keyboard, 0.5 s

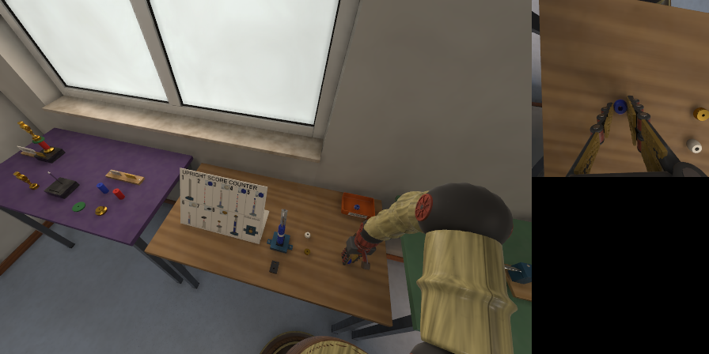R 366 953 329, 0 100 1, -100 0 7, 26. Camera 991, 0 76 64, 100 0 0

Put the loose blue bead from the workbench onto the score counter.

> a52 r87 w14 x10
